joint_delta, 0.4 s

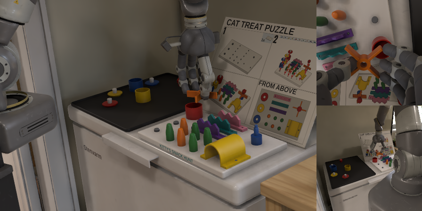R joints 41 25 1 105 -16 59 -106, 463 -338 115, 0 0 -100, 63 77 0, 40, tips 0 -34 176, 30 32 178, 0 29 177, -30 33 178. Torso joints 743. Base. Camera -756 -1031 591, 77 53 -35, 54 -84 -9

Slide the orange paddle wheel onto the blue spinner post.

R564549456420512536505485t500504499i500497499m500500500r500497499 B500500500
